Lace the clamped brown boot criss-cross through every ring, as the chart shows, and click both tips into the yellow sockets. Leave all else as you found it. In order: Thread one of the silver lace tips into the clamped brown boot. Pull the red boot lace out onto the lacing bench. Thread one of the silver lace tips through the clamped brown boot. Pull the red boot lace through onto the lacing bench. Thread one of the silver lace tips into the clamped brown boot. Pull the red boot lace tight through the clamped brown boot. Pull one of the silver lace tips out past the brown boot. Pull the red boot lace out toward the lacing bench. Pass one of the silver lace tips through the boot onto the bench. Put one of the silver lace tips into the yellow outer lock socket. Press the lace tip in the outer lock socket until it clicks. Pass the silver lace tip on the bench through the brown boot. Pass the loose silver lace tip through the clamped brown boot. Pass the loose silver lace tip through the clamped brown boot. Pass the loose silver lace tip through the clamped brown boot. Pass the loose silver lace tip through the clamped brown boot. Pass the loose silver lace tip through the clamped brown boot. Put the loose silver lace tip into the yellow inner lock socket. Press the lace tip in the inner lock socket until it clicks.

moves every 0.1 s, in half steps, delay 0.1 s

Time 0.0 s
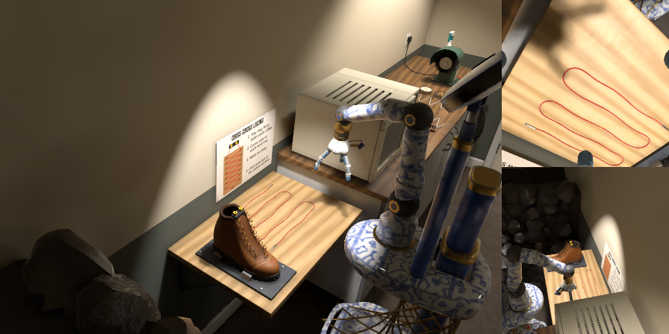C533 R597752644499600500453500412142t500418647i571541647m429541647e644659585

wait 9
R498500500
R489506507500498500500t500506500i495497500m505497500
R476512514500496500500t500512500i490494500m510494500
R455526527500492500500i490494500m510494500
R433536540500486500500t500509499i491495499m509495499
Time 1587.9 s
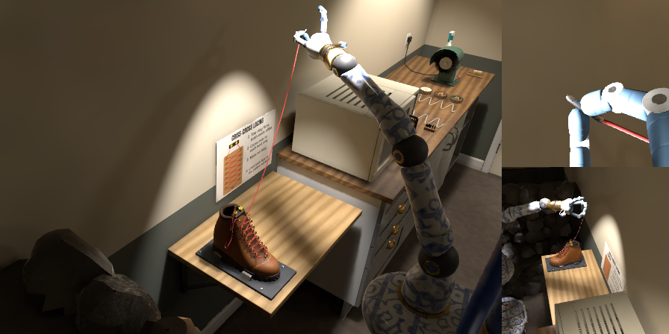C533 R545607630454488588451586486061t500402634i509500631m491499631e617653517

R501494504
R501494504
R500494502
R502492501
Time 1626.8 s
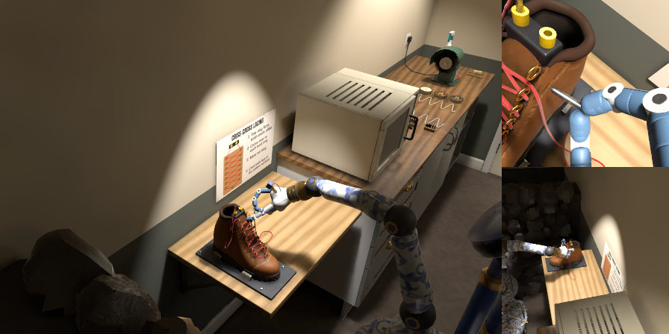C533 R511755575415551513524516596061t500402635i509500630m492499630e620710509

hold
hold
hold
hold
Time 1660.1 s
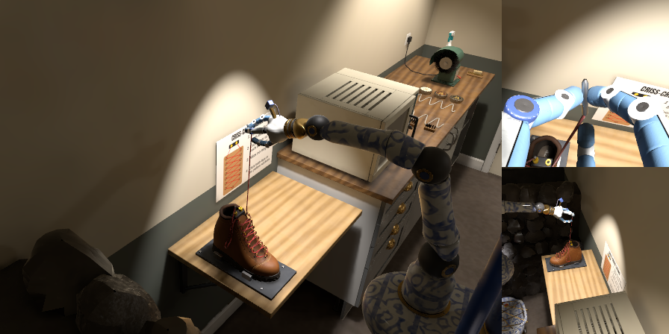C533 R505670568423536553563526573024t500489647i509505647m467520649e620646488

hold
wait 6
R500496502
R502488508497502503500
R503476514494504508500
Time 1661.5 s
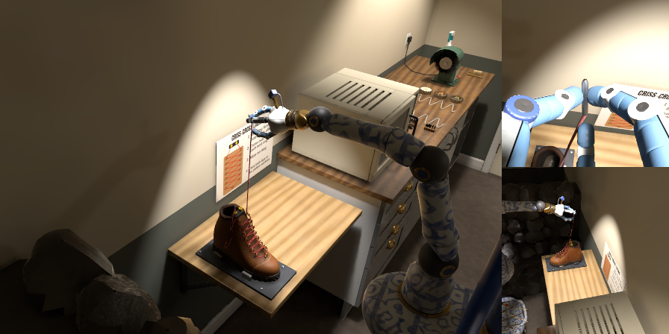C533 R506662573422533554563536569024t500489647i509505647m467520649e619647491

R508434541487508522500
R509434539489508521500
R511434539492506520500
R513436536494504520500
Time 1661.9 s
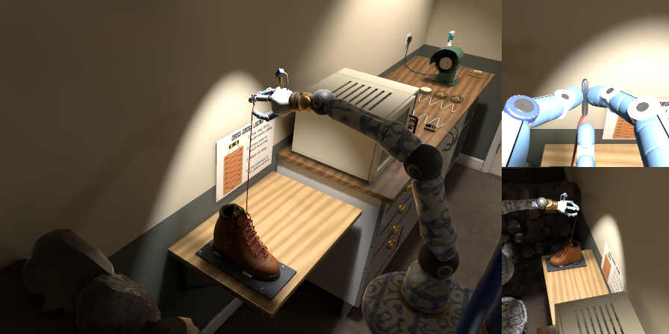C533 R507648582421527556561551561024t500489647i509505647m467520649e616648494

R516440535496504519500
R520438532498502519500
R521440528502502516500
R521442530502502516500
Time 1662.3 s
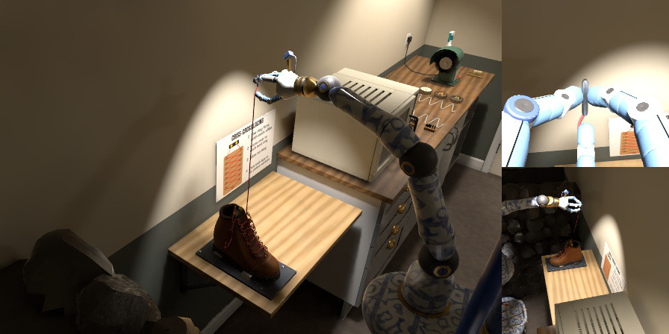C533 R510635589420518557555561557024t500489647i509505647m467520649e615649499

R521442530502502516500
R522442532502500516500
R521442530504500516500
R521444528504500516500
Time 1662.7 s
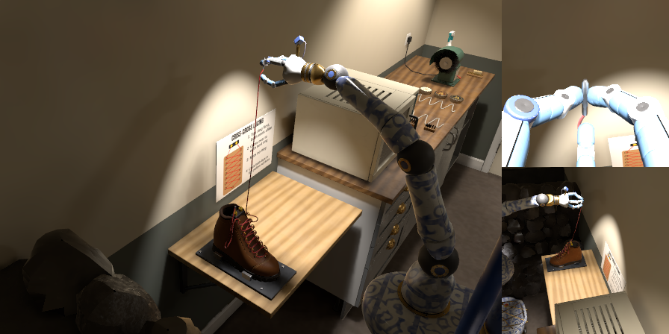C533 R515622595419509558548566557024t500489647i509505647m467520649e615650504

R518454523503500514500
R512468518500500510500
R506482509
hold
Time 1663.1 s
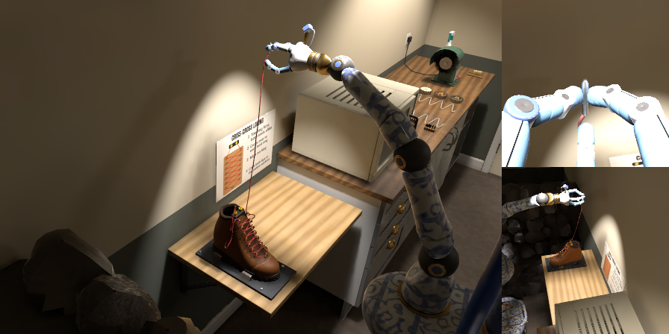C533 R518613600418501558542570558024t500489647i509505647m467520649e615651509

hold
hold
hold
hold
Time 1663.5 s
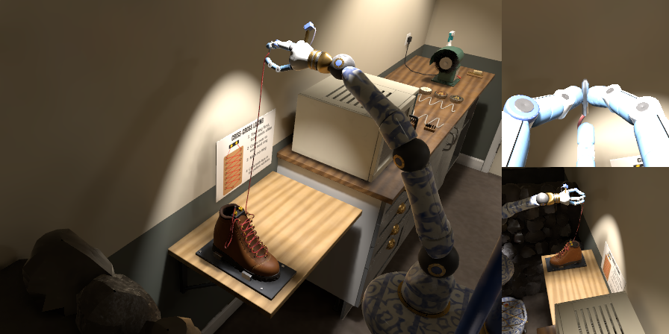C533 R519612600418500558542570558024t500489647i509505647m467520649e614651509

hold
hold
hold
hold
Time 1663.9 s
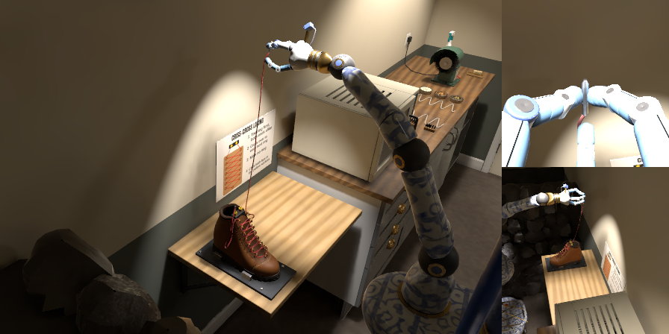C533 R519612600418500558542570558024t500489647i509505647m467520649e614651509

hold
hold
hold
hold
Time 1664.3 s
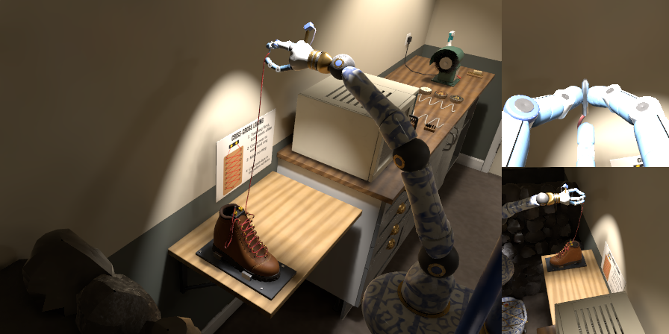C533 R519612600418500558542570558024t500489647i509505647m467520649e614651509

hold
hold
R504492501502500501500
R507484503503500505500
R509476504504500507500
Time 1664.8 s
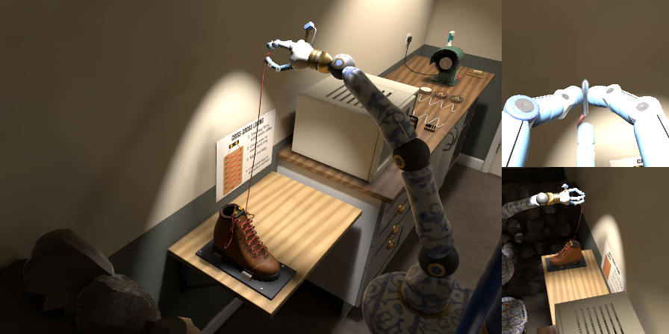C533 R519611601419499558541570559024t500489647i509505647m467520649e615651509

R509472504506500509500
R510472506506500509500
R512472506504500509500
R509476504504500509500
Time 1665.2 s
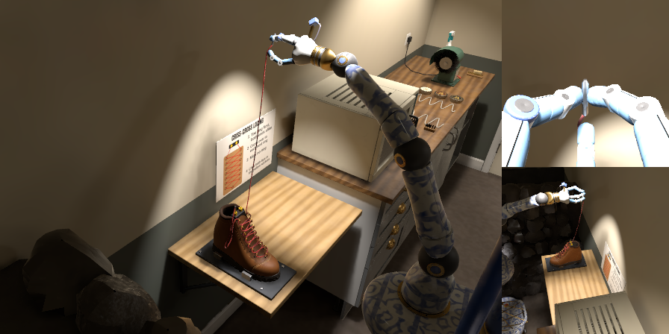C533 R521605602419492558537570561024t500489647i509505647m467520649e615651510

R507480504504500507500
R505488503503500503500
hold
hold
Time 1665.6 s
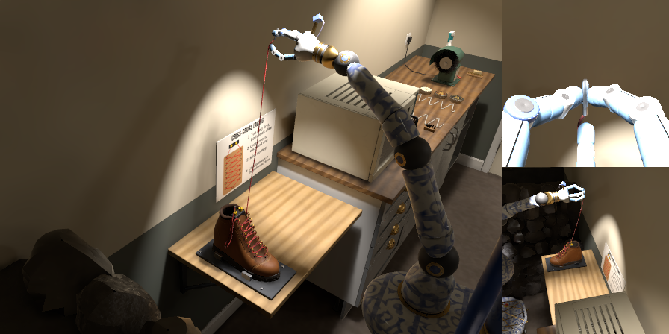C533 R522602602419488558534570563024t500489647i509505647m467520649e616651511

hold
R500498500
hold
hold
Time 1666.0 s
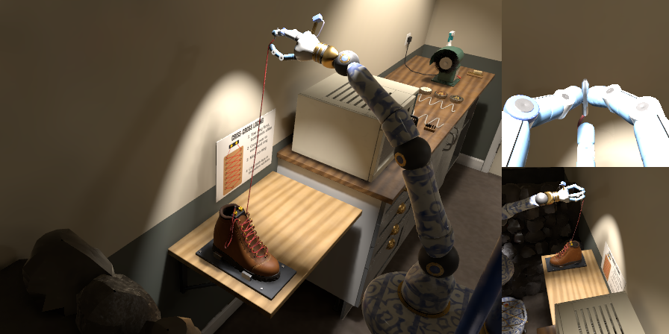C533 R522602602419488558534570563024t500489647i509505647m467520649e616651511

hold
hold
hold
hold
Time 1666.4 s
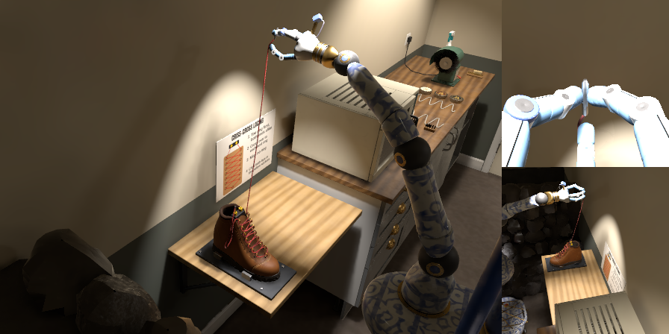C533 R522602602419488558534570563024t500489647i509505647m467520649e616651511

hold
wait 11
R500498500
R500494500
R500492502
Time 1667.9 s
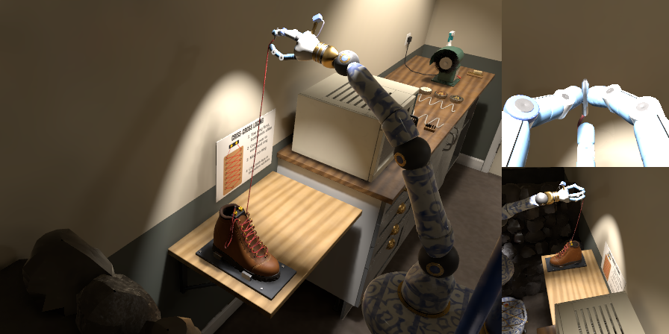C533 R522602602419488558534570563024t500489647i509505647m467520649e616651511

R500494502
R501494504
R502492501
R502492501
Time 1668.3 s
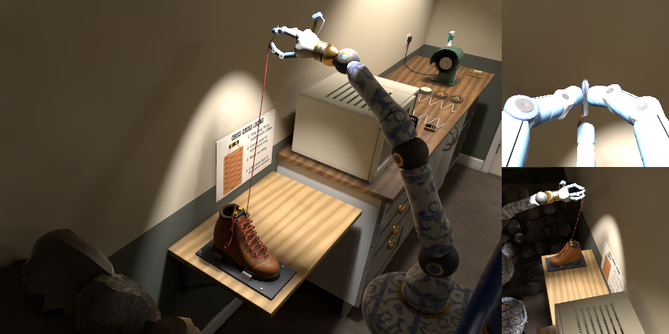C533 R522600603419488558534570563024t500489647i509505647m467520649e615652513

R500492500
hold
hold
hold
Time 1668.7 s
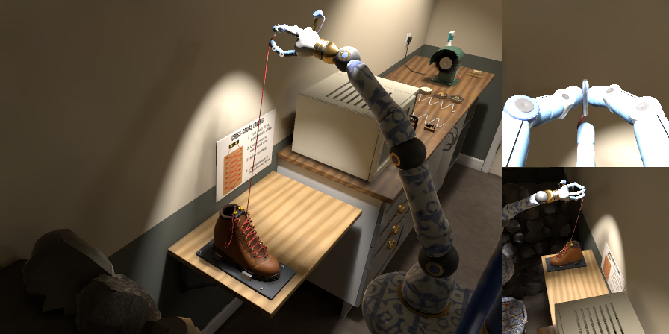C533 R522599603419488558534570563024t500489647i509505647m467520649e614653514

hold
hold
hold
hold
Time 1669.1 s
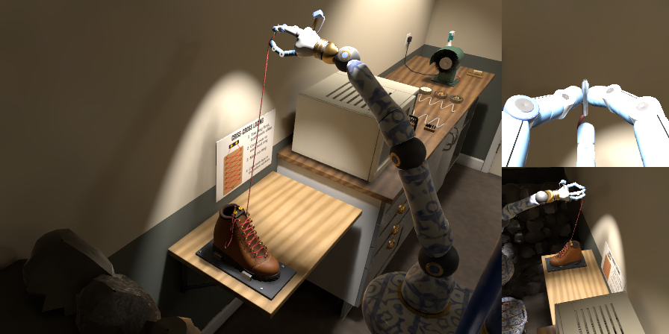C533 R522599603419488558534570563024t500489647i509505647m467520649e614653514

hold
hold
hold
hold
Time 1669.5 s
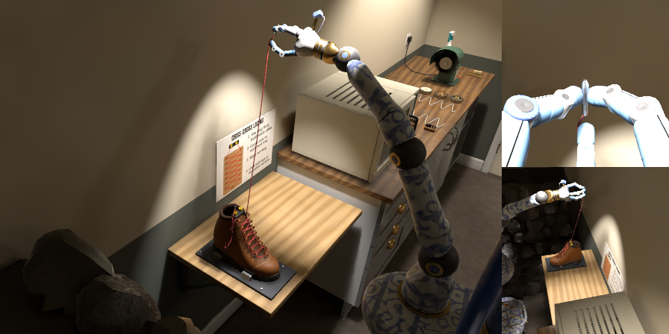C533 R522599603419488558534570563024t500489647i509505647m467520649e614653514

hold
hold
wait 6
R509506510
R517514521501500498500
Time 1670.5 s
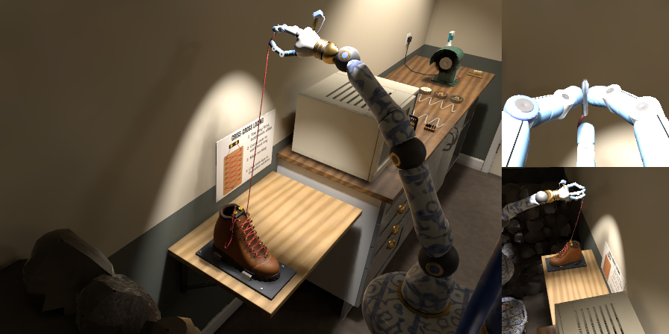C533 R523599603419488558534570563024t500489647i509505647m467520649e614653514

R529524538501502496500
R540534550500502492500
R547542561500500492500
R549546562502500491500
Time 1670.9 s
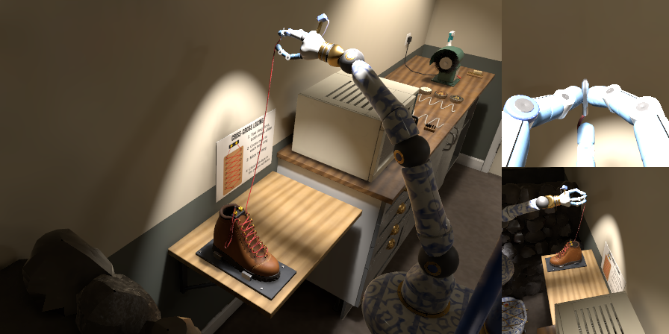C533 R529605611419491558537568563024t500489647i509505647m467520649e617652516

R549548562502500489500
R547550561501500487500
R547554559503500487500
R544558557507500486500
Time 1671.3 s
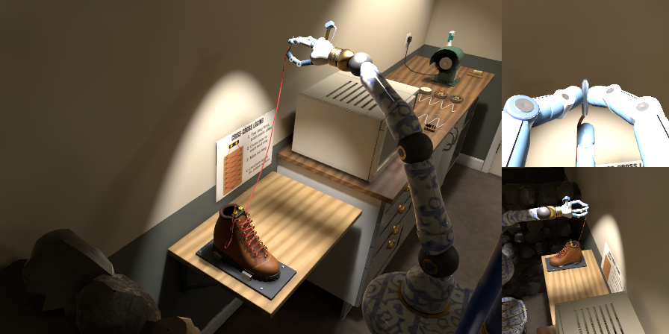C533 R539615624419496558542564564024t500489647i509505647m467520649e621653521

R543562552509500484500
R540566548510500481500e505508519
R540570546511500479500
R537570545511500477500
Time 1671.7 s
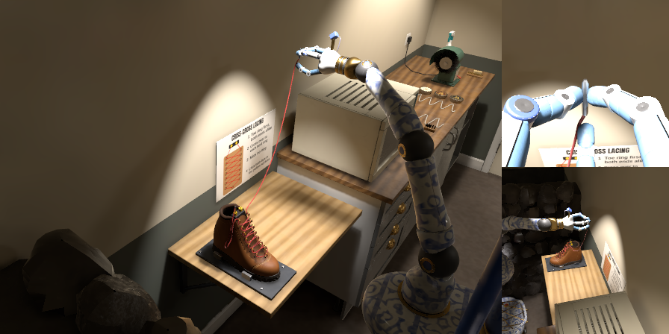C533 R548629635419501558550554568024t500489647i509505647m467520649e624654526

R537570545511500479500
R534562539512498481500
R525548529509498484500
R517532519504500489500
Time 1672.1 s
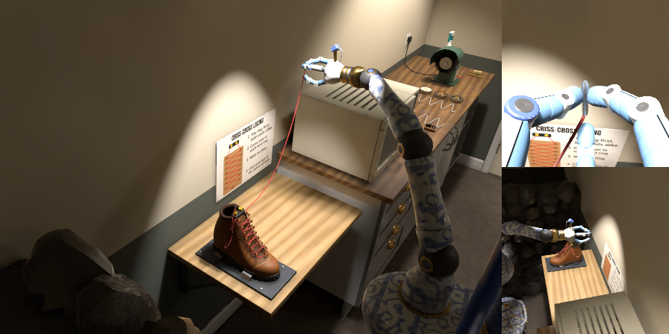C533 R555643644419508558556540573024t500489647i509505647m467520649e625657531

R508514508
hold
R502500500500500500500
hold
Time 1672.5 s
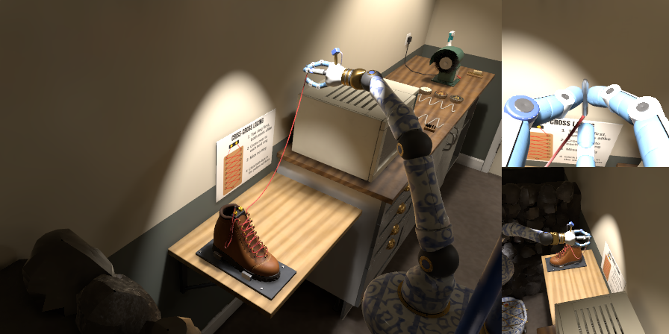C533 R556645646419510558557537573024t500489647i509505647m467520649e625658532

hold
hold
hold
R500502500
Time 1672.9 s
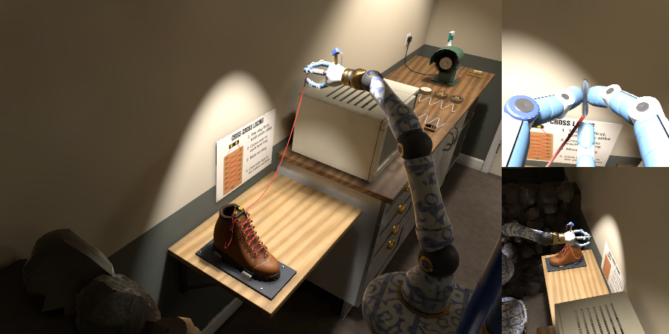C533 R556646646419510558557537573024t500489647i509505647m467520649e626657532

R500510500e498512500
R500522500e498524500
R500532500e500536502
R500540500e500542502
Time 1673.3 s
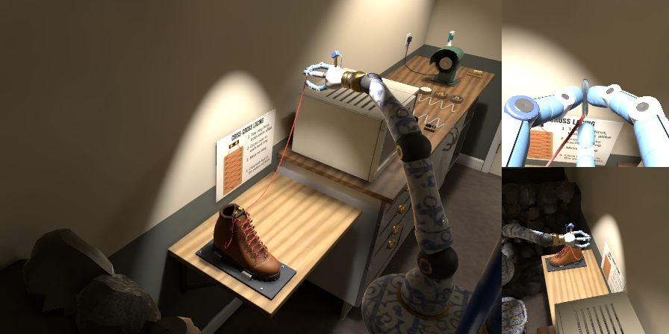C533 R556649646419510558557537573024t500489647i509505647m467520649e625660532

R500548500e500544500
R500556500e501542498
R500550500e501542498
R500546500e500542500
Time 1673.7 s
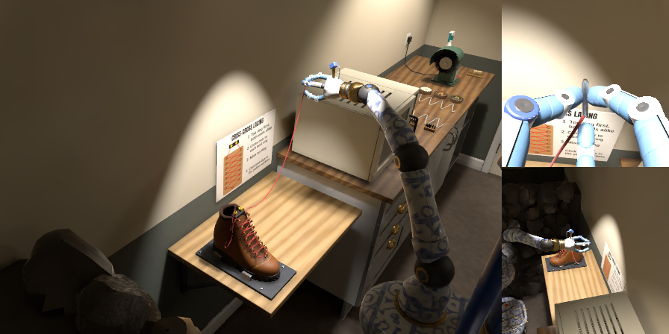C533 R556660646419510558557538573024t500489647i509505647m467520649e626668532

R500540500e500542500
R500542500e500542500
R500540500e500544500
R500542500e500544500
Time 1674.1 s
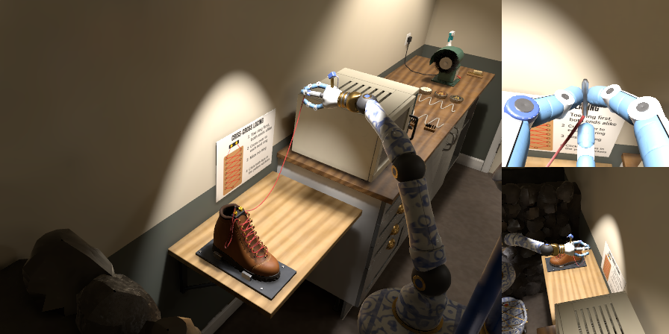C533 R556668646419510558557537573024t500489647i509505647m467520649e626677532

R500544500e500542500
R502542500e500542500
R500540498e500544500
R500542498e500546500
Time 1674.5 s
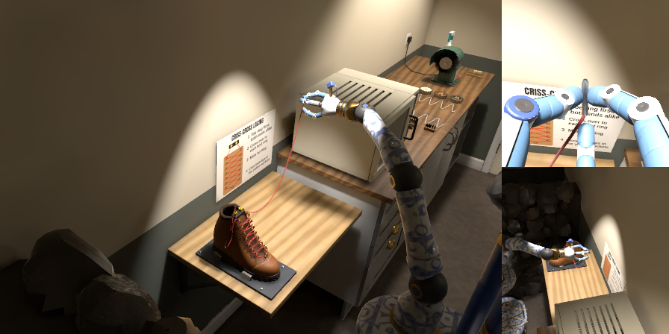C533 R556677646419510558557537573024t500489647i509505647m467520649e626686532

R500546500e500546500
R500544500e500544500
R500542500e500544500
R500544500e500544500
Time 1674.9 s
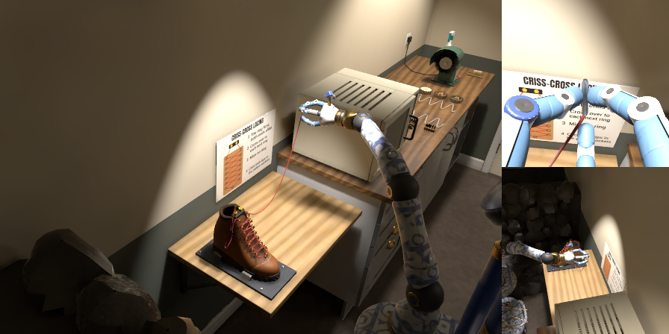C533 R556687646419510558557537573024t500489647i509505647m467520649e626695532

R500542500e500544500
R500542500e500544500
R500542500e500544500
R500544500e500544500
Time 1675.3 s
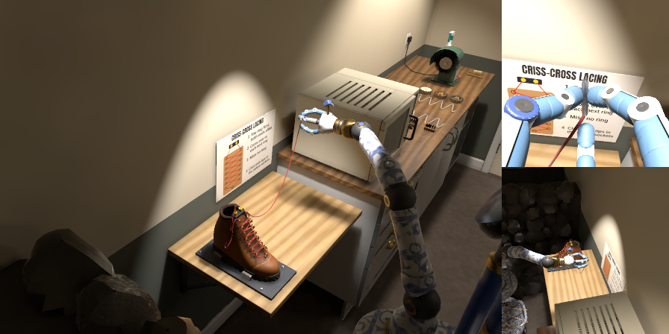C533 R556696646419510558557537573024t500489647i509505647m467520649e626705532

R500542500e500544500
R500538500e498544500
R500530500e499544502
R500520500e499532502
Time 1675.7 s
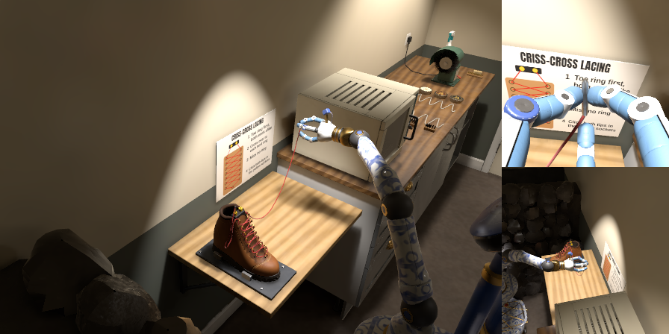C533 R556704646419510558557537573024t500489647i509505647m467520649e625714532

R502510500e500516502
hold
hold
hold
hold
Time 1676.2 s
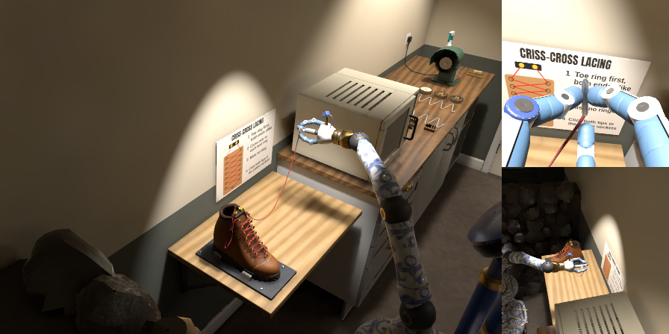C533 R556706646419510558557537573024t500489647i509505647m467520649e625718532

hold
hold
hold
R500512502506502492500
R500528502512504481500
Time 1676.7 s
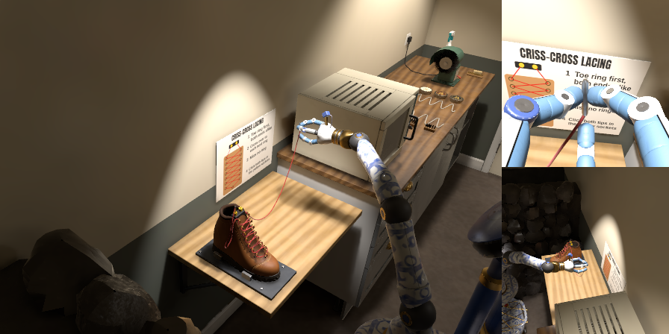C533 R556706646419510558557537573024t500489647i509505647m467520649e625718532

R499550504518510463500
R497568505525512447500
R497572503534512437500
R498566499540508433500
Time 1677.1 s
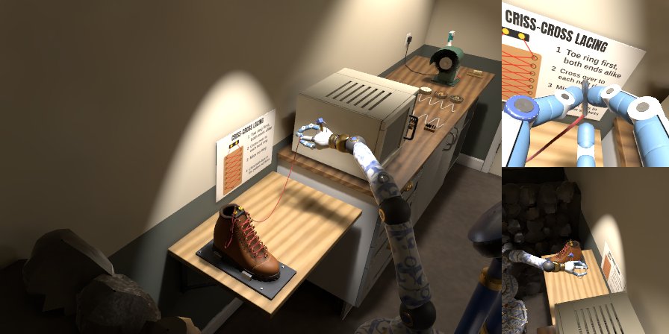C533 R556716647426521564567513573024t500489647i509505647m467520649e623717529

R496556491542504433500
R493548487542500433500
R486536483545496436500
R480524478545492438500
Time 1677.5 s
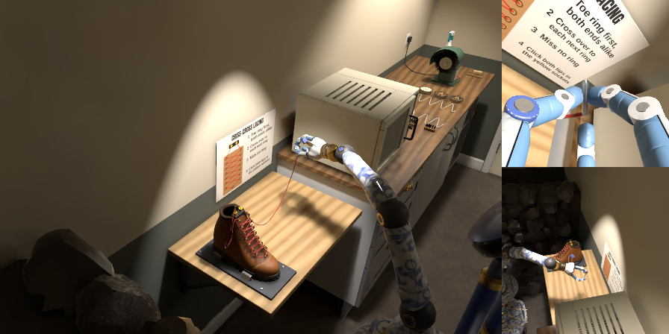C533 R556728646442531575563459566024t500489647i509505647m467520649e620715523

R475512473545488444500
R468506470545486448500
R466502467544484451500
R461498464542482453500
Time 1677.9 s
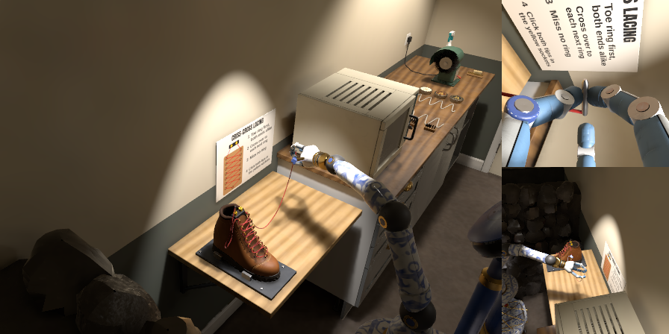C533 R551732641448527581533419549024t500489647i509505647m467520649e620712517

R458496461541480457500
R456494459540480462500
R454492453539478466500
R451492450538478469500
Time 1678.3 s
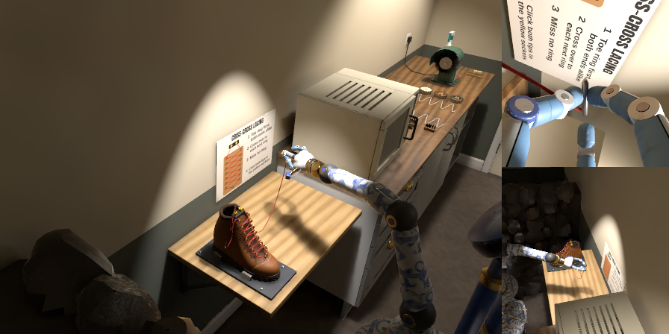C533 R542731633445519581500403523024t500489647i509505647m467520649e624710516

R451492448536478471500
R448492442535476473500
R451494441533476476500
R453496439533476476500
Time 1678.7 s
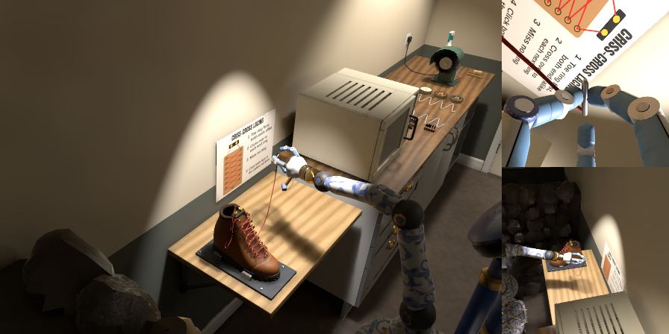C533 R532729621435510576477403494024t500489647i509505647m467520649e629709517

R453498437534476478500
R454500437532476478500
R456502434530476481500
R458502434529476483500
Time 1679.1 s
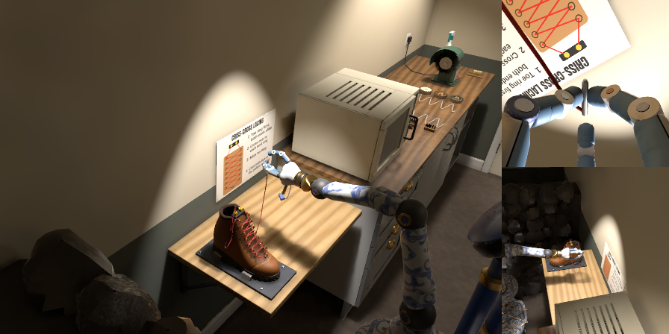C533 R522728608425505566465412466024t500489647i509505647m467520649e631709516

R462504433529476485500
R464504434527476485500
R469506435525476486500
R473506436522476487500
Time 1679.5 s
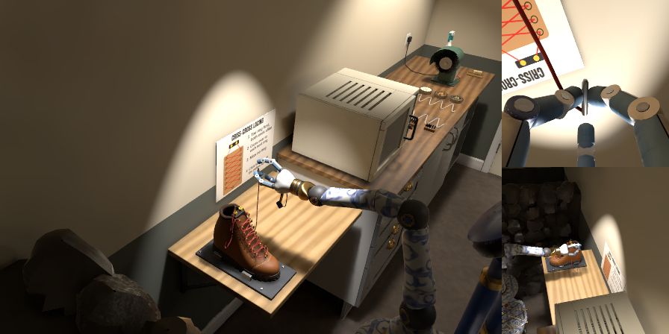C533 R514729593415501553463426443024t500489647i509505647m467520649e632708516

R475508436522476487500
R475508436522476489500
R475510438523478493500e506502507
R476510442521480495500
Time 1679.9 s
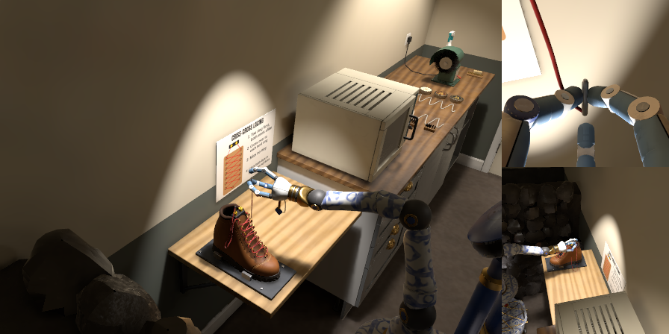C533 R508731579408502538468440426024t500489647i509505647m467520649e633708515

R481506455518484496500
R487504470512488497500
R495502487
hold
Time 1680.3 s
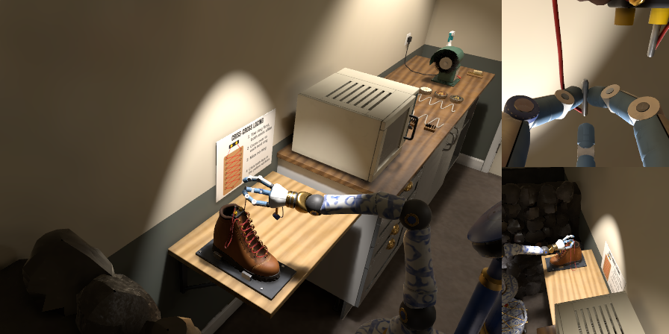C533 R504732569404501528475451416024t500489647i509505647m467520649e633708516

hold
R500500500
hold
hold
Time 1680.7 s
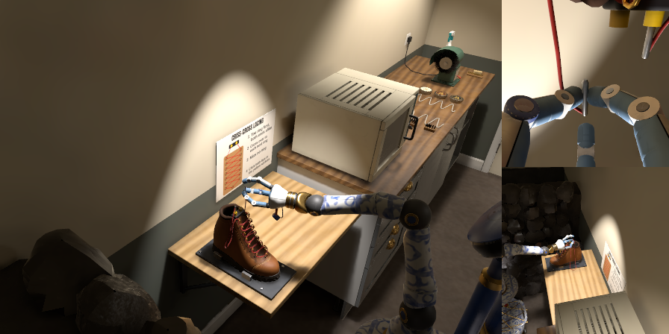C533 R504732569404500527476452416024t500489647i509505647m467520649e633708516

R497504495
R493510489502500500500
R488516484
R488520484
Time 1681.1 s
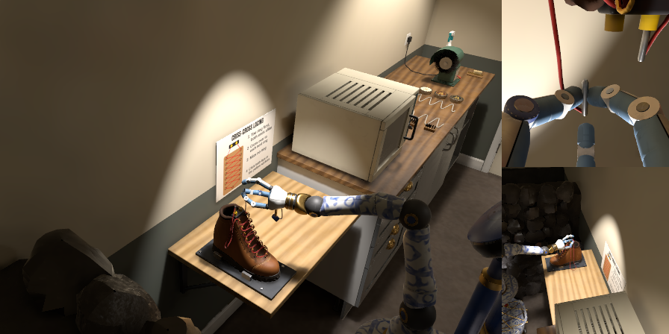C533 R503733568404500527476452415024t500489647i509505647m467520649e633708516

R488522484
R491520490
R494516493
R497514497
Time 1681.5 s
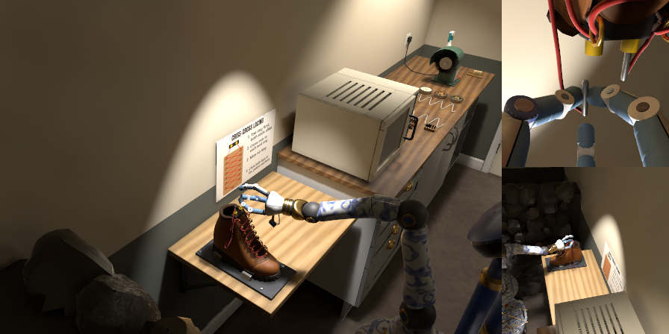C533 R501737565404500527476452415024t500489647i509505647m467520649e631709516

hold
R500502500500500502500
hold
hold
